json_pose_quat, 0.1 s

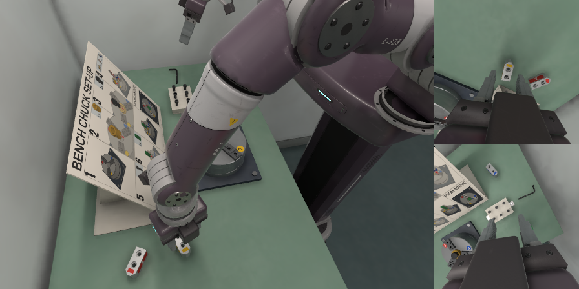R 340 -343 233, 31 -17 -94, -49 -87 0, 50. L 522 184 80, 0 1 -100, 97 22 1, 46. Base. Camera 545 384 624, -26 -58 -77, -93 37 4
{"right": {"position": [0.340, -0.343, 0.233], "rotation": [0.045, 0.953, -0.247, 0.173], "gripper": 0.050}, "left": {"position": [0.522, 0.184, 0.080], "rotation": [0.001, -0.623, -0.782, -0.005], "gripper": 0.046}, "base": [0.000, 0.000, 0.000]}

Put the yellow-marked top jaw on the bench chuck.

{"right": {"rotation": [0.044, 0.953, -0.247, 0.173]}, "left": {"position": [0.522, 0.184, 0.078]}}
